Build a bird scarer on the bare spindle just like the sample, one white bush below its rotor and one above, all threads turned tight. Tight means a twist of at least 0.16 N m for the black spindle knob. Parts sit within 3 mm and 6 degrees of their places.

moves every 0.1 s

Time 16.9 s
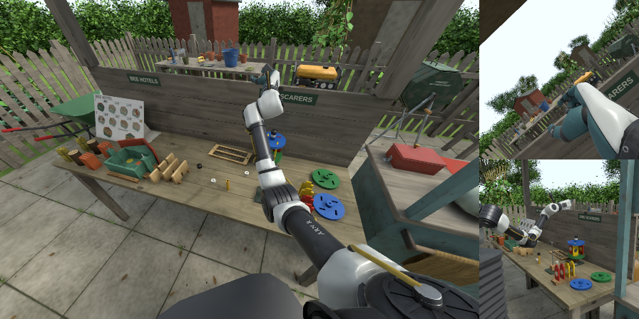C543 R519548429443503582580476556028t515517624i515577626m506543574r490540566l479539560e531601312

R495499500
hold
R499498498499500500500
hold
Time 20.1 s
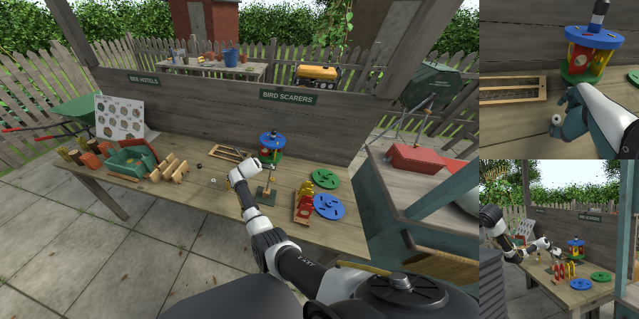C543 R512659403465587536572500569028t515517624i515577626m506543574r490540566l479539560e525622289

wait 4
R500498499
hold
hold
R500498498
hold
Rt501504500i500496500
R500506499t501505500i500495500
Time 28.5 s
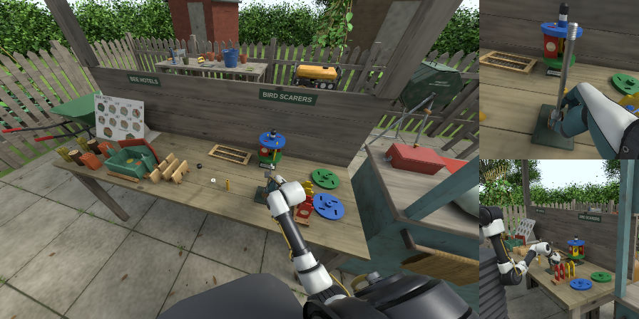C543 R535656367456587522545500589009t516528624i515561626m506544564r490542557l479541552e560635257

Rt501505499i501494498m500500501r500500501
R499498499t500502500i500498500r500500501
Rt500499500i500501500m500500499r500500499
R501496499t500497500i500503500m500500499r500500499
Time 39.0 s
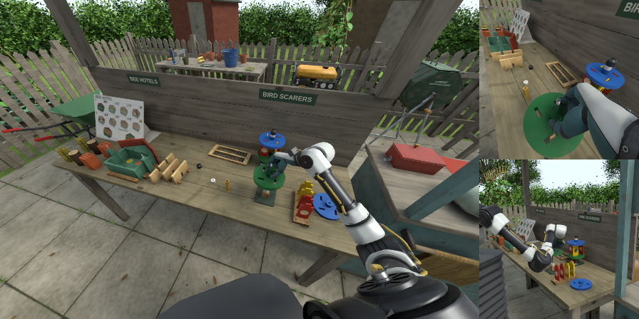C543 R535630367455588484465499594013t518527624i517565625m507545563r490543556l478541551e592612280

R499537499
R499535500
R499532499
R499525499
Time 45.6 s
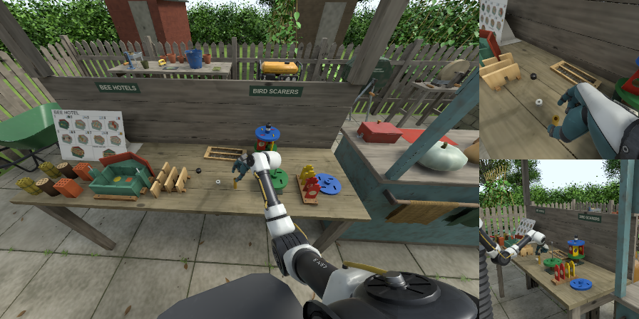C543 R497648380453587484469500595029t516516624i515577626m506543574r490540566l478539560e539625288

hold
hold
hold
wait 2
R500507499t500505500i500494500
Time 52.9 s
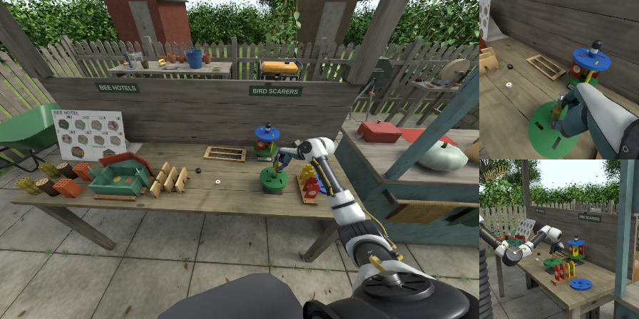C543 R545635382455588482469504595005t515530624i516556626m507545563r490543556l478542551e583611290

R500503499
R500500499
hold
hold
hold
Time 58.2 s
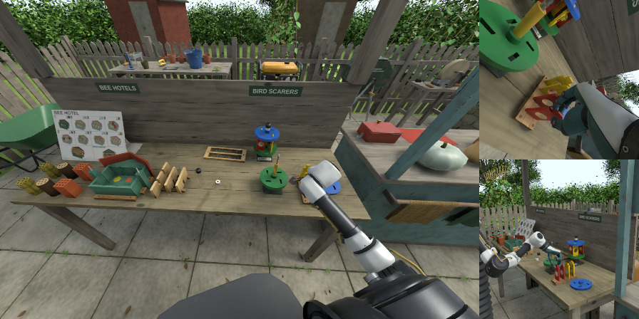C543 R587643363537593499504500600011t515533624i524559626m506558625r490540566l479539560e595616266

Rt500504500i500495500m500495500
Rt500504500i500494500m500495500
Rt500501500i500494500m501500500
Rt500503499i499498499m500499499
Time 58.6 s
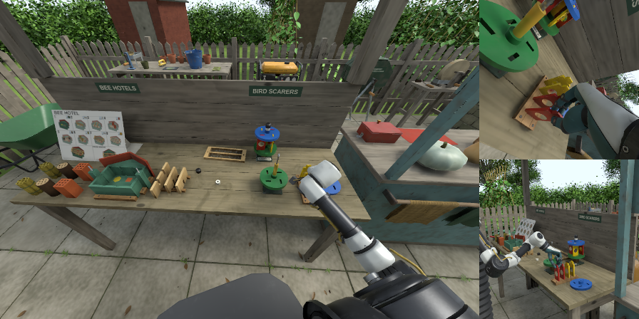C543 R587643363537593499504500600006t515534625i524554626m506555626r490540566l479539560e595616266

R499499500t501508497i499498498m500497498r500500499l500500499
Rt501513496i499497498m499495498r500500497l500500497
Ri499495498m500494498l501500497
Rr500500497
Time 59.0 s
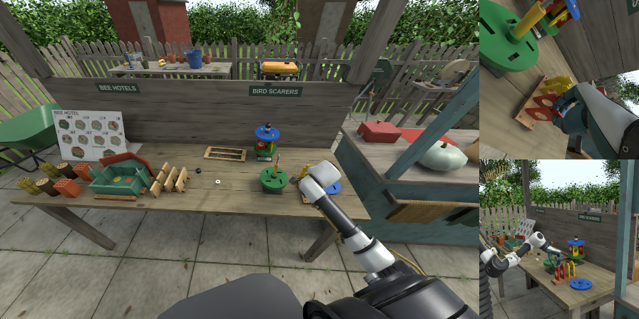C543 R587643363537593499504500600004t515536624i524555626m506555625r490540563l479539557e595616266

Ri498494498r500500497l501501498
R499497500l500500498
R499494500i499494498r500500497l500500498
R499486500m499495497r500500497l500500498
R497477499
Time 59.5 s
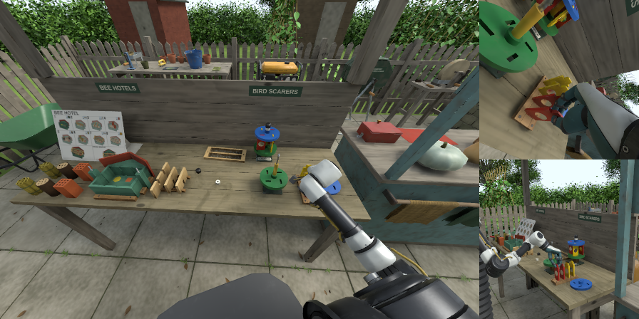C543 R587641363538593499504500600004t515536624i524555625m507554625r490540560l479540554e596615266

R489472499r500501497l500501498
R479471499
R464473499
R453473500r499501499l500501499
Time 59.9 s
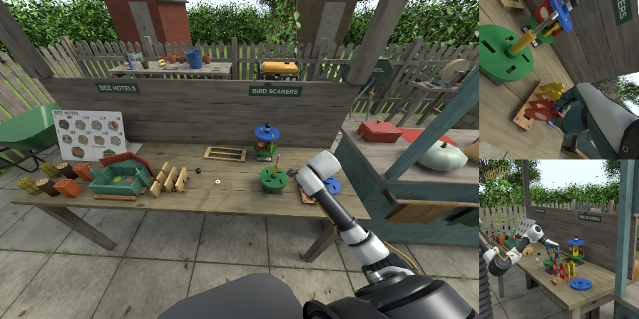C543 R580631362537593499504500600004t515536624i524555625m506555625r490541557l479541552e590618271

R446473502
R445473505
R446474508r500502499
R447476511
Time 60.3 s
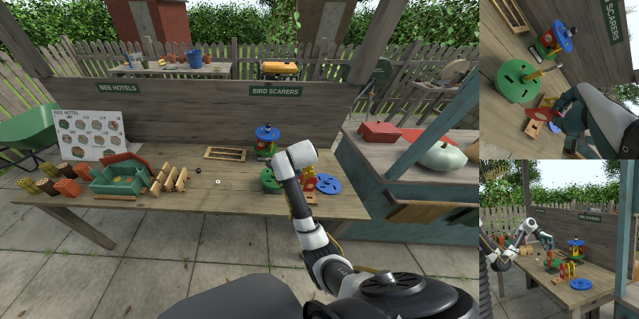C543 R561622364537593499504500600004t515536624i524555625m506555625r490542556l478541551e556627282

R447480516
R449485521
R455494523500499499500
R465502521
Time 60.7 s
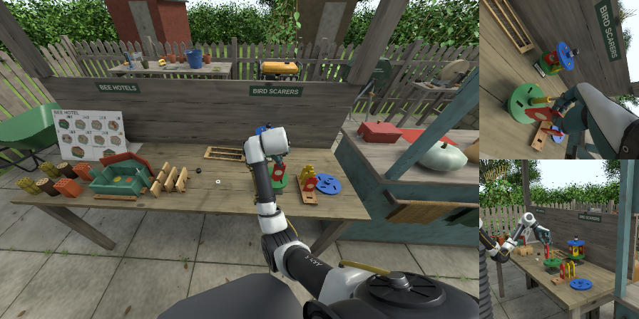C543 R542616371538593498504500600004t515536624i524555625m506555625r490543556l478541551e530623290

R478509513
R490512506
R497510500
R500506499
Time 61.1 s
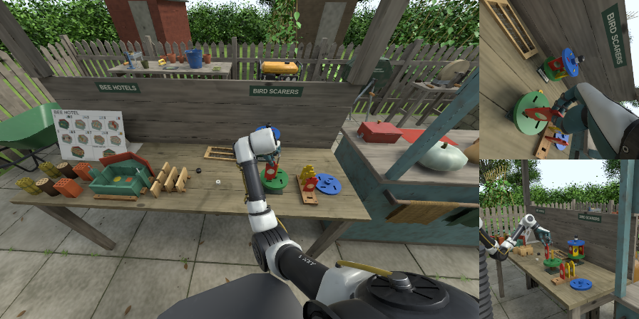C543 R537621375538592499503500600004t515536624i524555625m506555625r490543556l478541551e525622289

hold
hold
hold
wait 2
R500498498
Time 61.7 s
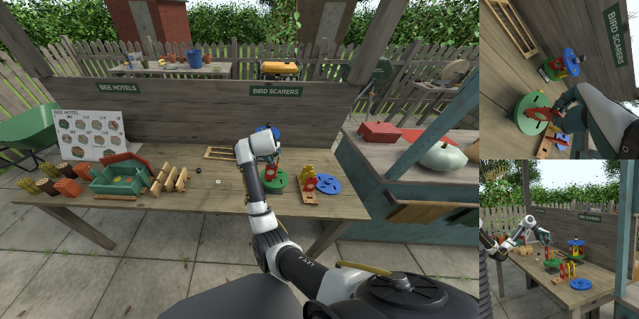C543 R537621375538592499503500600004t515536624i524555625m506555625r490543556l478541551e525622289

R500498497
hold
hold
R499498499
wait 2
R499501499500499501500
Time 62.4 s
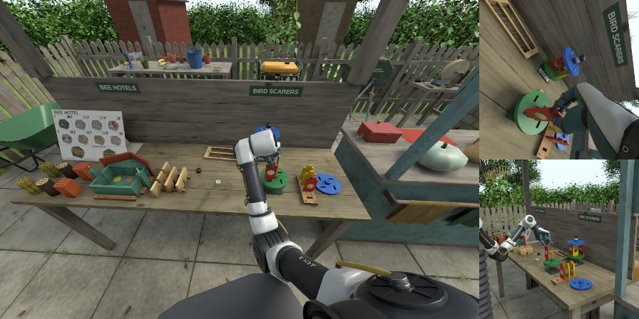C543 R537621375538592499503500600004t515536624i524555625m506555625r490543556l478541551e525622289

R500504500501498501500
R500505499
R500504499
R499503499
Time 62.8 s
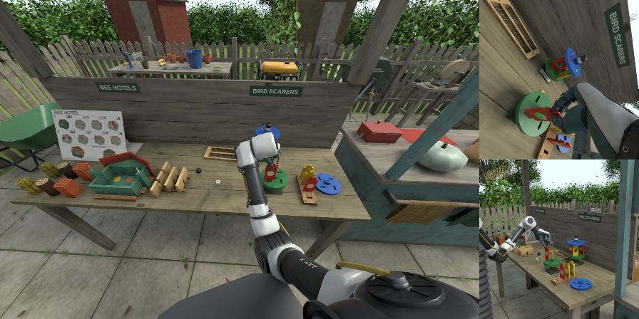C543 R537624375537593500501499600004t515536624i524555625m506555625r490543556l478541551e526623287

R499502499
hold
hold
hold
R500504498
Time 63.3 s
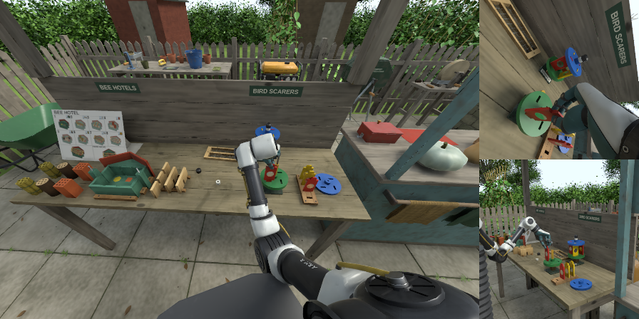C543 R537624375537593500501499600004t515536624i524555625m506555625r490543556l478541551e527624287

R499509498
R499508499
R499502499
hold
hold
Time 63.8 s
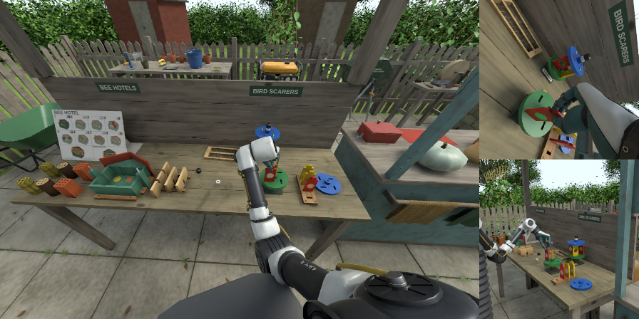C543 R537627375537593500501499600004t515536624i524555625m506555625r490543556l478541551e527625286

Rt500506498i499497499m500498499
R500498499t501500500i500500501m500499500
Rt500498500i500502500m500502500
R499496499t500496500i500504500m500504500
R499488499t500491500i501512499m500511500r500499502l500499502
R500479498i500510500m500510500r500497503l500499504
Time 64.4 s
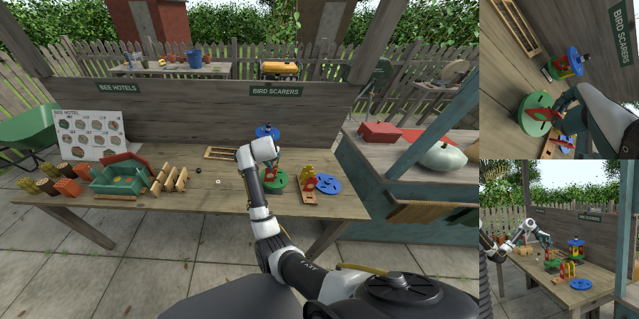C543 R537626375537593500501499600014t515531624i524560626m506560625r490543556l478541552e527624286

R503473492500500502500t500496500r500499505l500499503
R507474485500500506500m500502500r500499503l501498503
R513479474501501511500r500500502l501498503
R517485467501501513500r500500502l501499503
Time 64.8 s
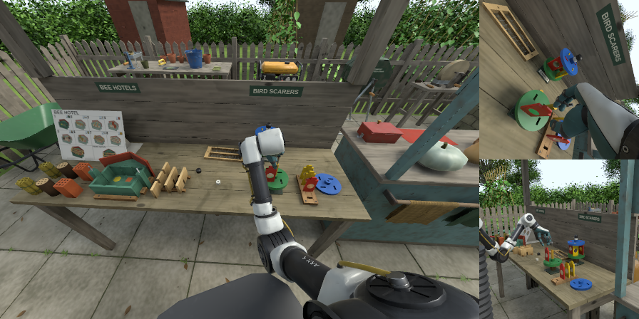C543 R539617370531595500502499600024t515527624i524566626m506566625r490541561l478539556e530624288

R516490467500500512500r500500502
R511492474499500510500r500500502l500500502
R505495485r500500502
Rr500500502
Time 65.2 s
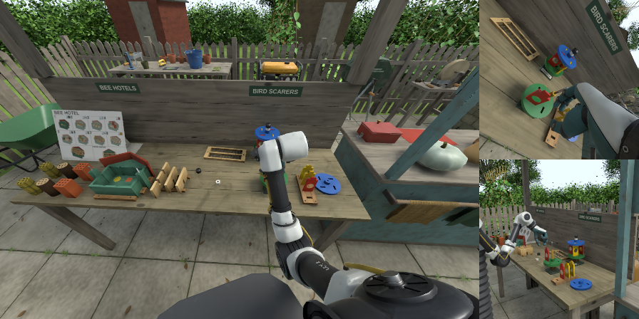C543 R543615361518598500502499600024t515527624i524566626m506566625r490541564l478538559e542627286

R498498499500500500500r500500502
hold
R499498499
hold
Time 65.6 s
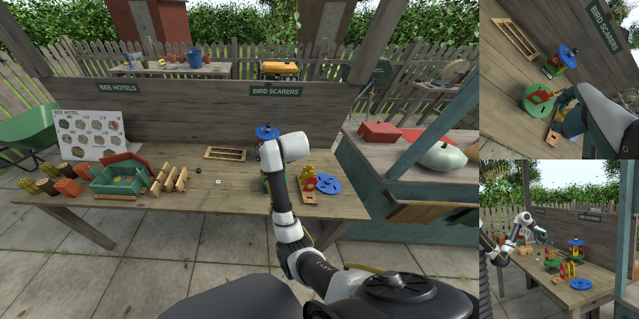C543 R544615360518598500502500600024t515527624i524566626m506566625r490541565l478539559e542627286

B499498500
B497492500
B495484500
B492475500
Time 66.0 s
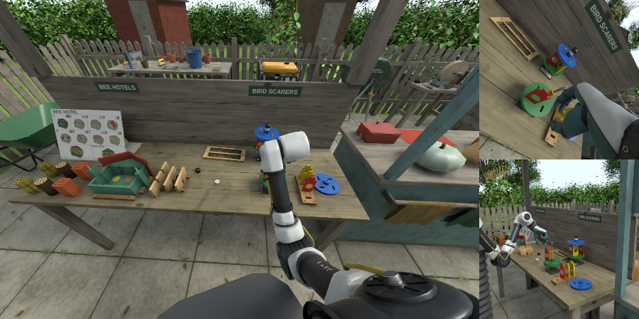C543 R544615360518598500502500600024t515527624i524566626m506566625r490541565l478539559e544627286

B489468500
B486462500
B485458499
B485456499
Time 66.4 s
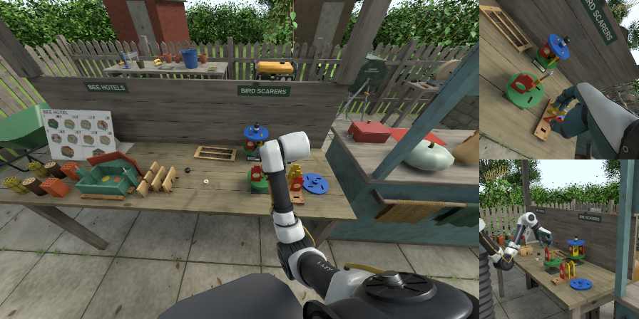C543 R544615360518598500502500600024t515527624i524566626m506566625r490541565l478539559e543627286

B485456499
B486457500
B487461500
B489467500
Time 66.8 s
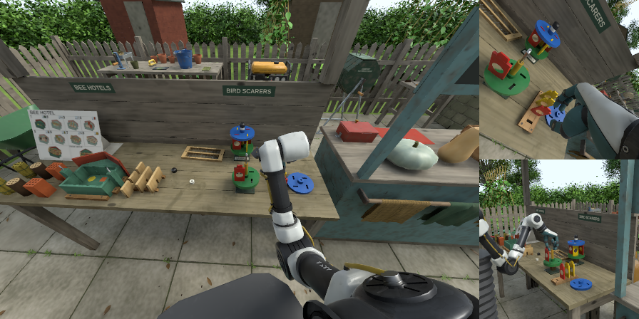C543 R543615360518598500502500600024t515527624i524566626m506566625r490541565l478539559e542627286

B491474500
B494482500
B497491500
hold
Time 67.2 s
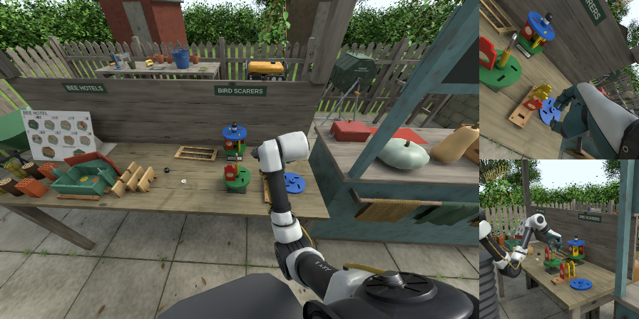C543 R542615360517598500502500600024t515527624i524566626m506566625r490541565l478539559e540627286

hold
hold
hold
hold
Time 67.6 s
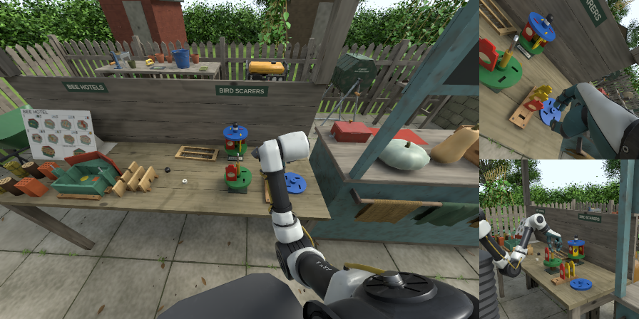C543 R544615360518598500502500600024t515527624i524566626m506566625r490541565l478539559e543627286

hold
hold
hold
R499506505500500505500
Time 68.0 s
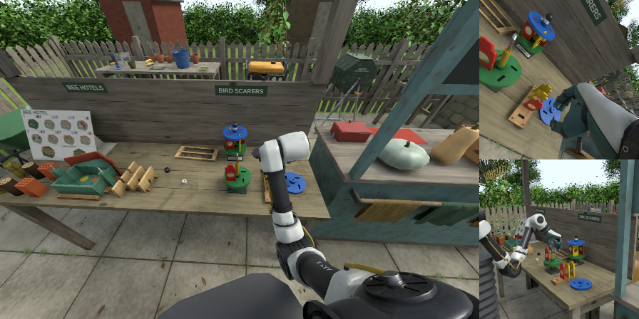C543 R544615360518598500502500600024t515527624i524566626m506566625r490541565l478539559e542627286

R500514512500500511500
R502523518500501516500
R501527521501501519500
R500530521501501521500
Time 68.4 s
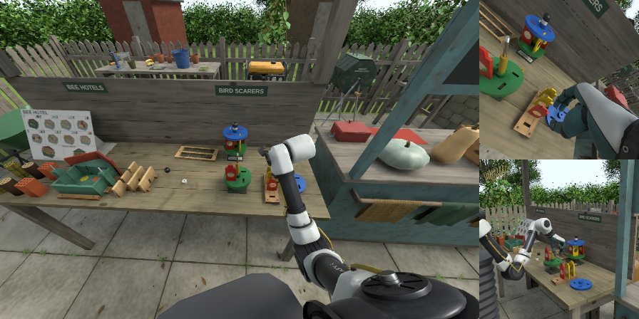C543 R543623367501600500503500600024t515527624i524566626m506566625r490541565l478539559e557626284

R499530519501501520500
R499526513501501515500
R499520508501500509500
R499512503
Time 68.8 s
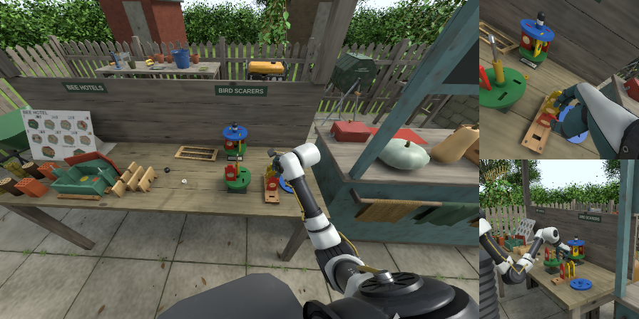C543 R542633372480598500503501600024t515527624i524566626m506566625r490541565l478539559e569625280

R499506501
R499502499
hold
hold
